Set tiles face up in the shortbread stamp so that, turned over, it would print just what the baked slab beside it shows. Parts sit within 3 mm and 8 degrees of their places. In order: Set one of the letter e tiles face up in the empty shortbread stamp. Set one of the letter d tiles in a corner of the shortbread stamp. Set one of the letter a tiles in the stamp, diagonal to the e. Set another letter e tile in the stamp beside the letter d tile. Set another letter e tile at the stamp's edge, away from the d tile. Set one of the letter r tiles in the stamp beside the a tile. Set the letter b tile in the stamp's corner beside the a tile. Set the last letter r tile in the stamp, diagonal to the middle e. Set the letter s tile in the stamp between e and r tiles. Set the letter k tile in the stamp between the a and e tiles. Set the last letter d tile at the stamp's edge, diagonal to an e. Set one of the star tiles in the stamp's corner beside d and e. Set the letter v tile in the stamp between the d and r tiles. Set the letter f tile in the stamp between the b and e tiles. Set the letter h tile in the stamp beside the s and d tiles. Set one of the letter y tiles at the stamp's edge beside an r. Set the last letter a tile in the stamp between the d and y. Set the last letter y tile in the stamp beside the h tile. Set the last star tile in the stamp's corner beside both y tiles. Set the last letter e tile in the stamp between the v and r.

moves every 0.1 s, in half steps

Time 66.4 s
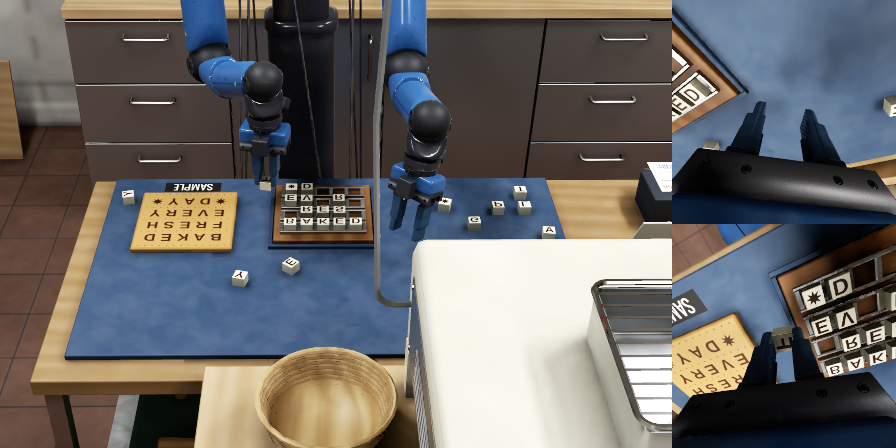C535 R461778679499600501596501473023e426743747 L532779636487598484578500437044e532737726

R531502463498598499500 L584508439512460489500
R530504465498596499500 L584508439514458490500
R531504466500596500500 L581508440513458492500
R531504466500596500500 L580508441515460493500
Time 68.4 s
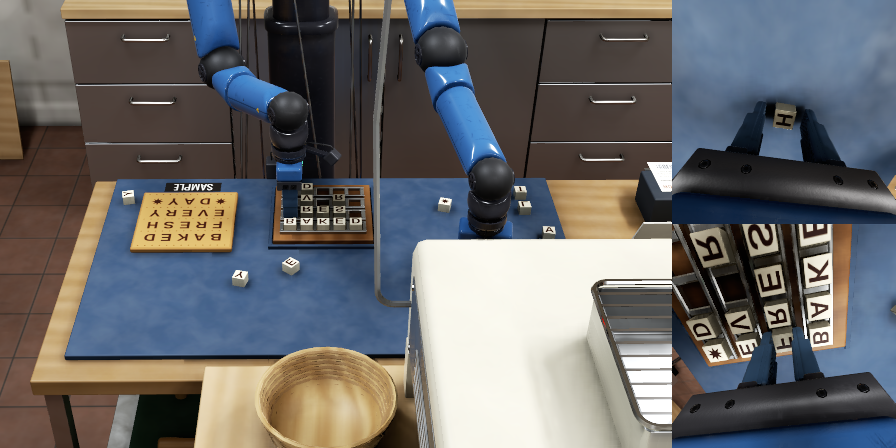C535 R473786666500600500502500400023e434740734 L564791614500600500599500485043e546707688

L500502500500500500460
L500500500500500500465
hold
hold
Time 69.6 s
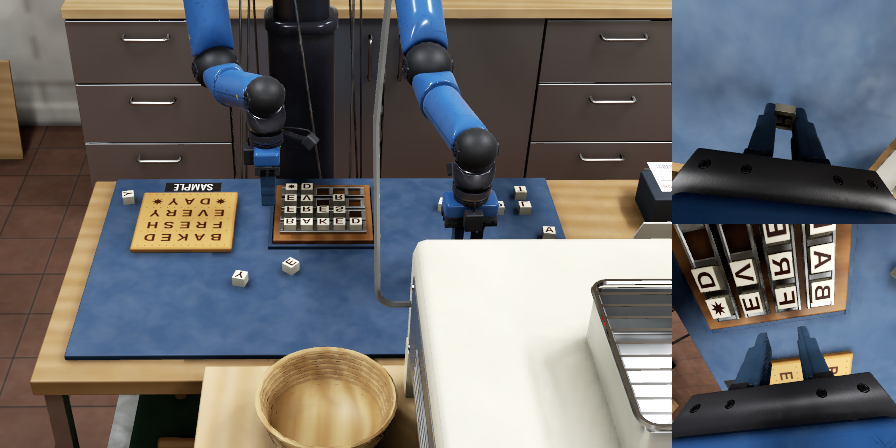C535 R460779668500600500506500400042e430741738 L555779622500600499599500512023e541721700

R391498527500492500500 L426490568502438501500
R388500527500492500500 L425494569502436501500
R388500527500492503500 L425498569502434501500
R388502527500492503500 L425500569502434501500
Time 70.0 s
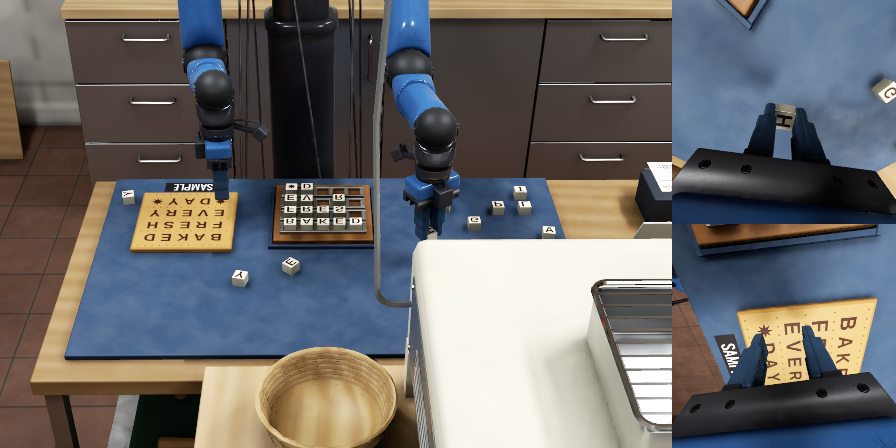C535 R435779674500600500512500401044e423743748 L538778637500600500582500558023e533732714

R388504524499492502500 L425502569500434500500
R388506524499490502500 L425502569500434500500
R387508526502490501500 L425504569502436501500
R387508526502492501500 L426504568502436501500
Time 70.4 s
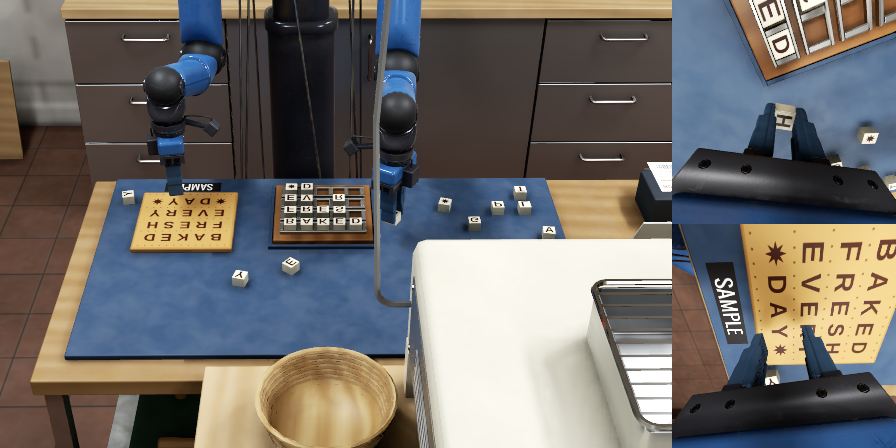C535 R413780678501600500518500402044e421744755 L524778650500600500550500587023e528738728

R390510525500492503500 L427506566502436501500
R399510522500492503500 L435508562502440501500
R413510520500494503500 L446506553500450500500
R438506513499496502500 L462504537500464500500
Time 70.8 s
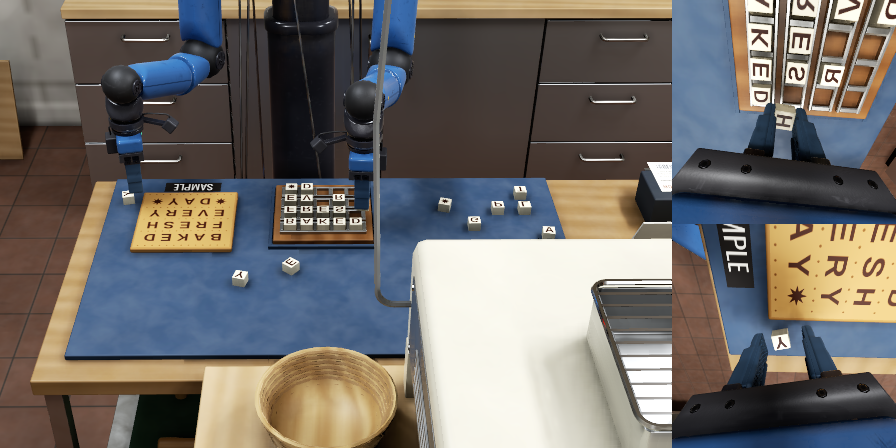C535 R390783684500600500523500403044e421744755 L508779665501600500505500600023e525741739

R464504506 L477504523502478501500
R484502501 L489502509502490501500
R496500499
hold
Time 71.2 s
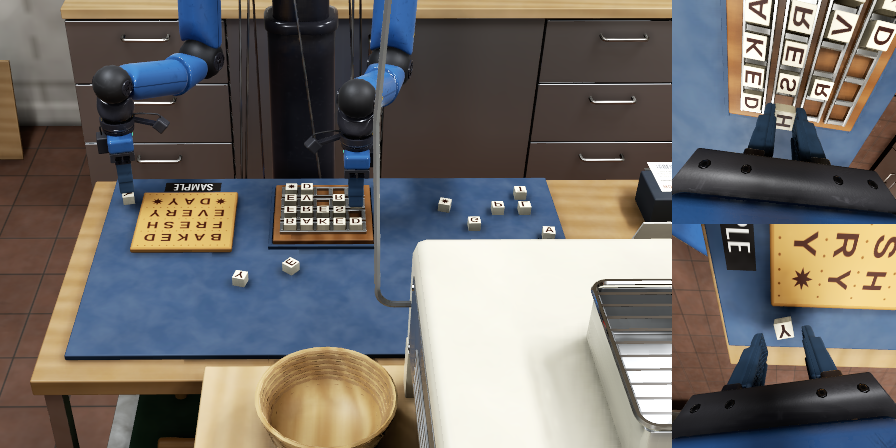C535 R387783684500600500524500403044e420744754 L506780666500600501498499600023e525742741

hold
R500514500 L498514499
R500530500 L498530499
R500530500 L498530499
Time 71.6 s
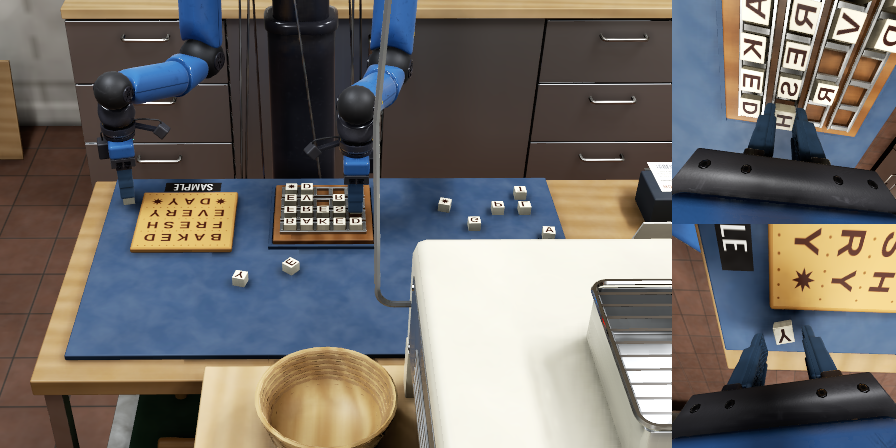C535 R386787684500600500524500403044e421744755 L506784666500600501498499600023e525742741

R500522500500498500500 L500522500
R500516500 L500516500
R500512500500500500460 L500512500499500502510
R500506500500500500460 L500506500499500502509
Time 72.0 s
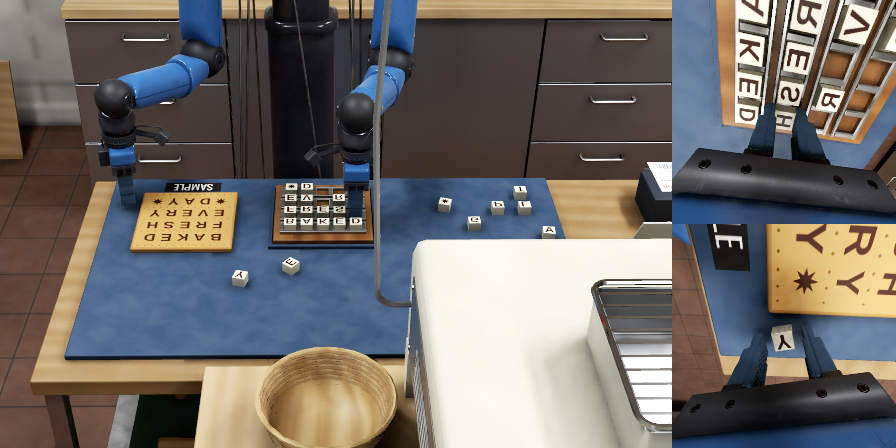C535 R386790684500600500525500403044e421744755 L506787666499600500498500600023e525742742

R500502500500500500460
R500500500
R500500500500500500472
hold
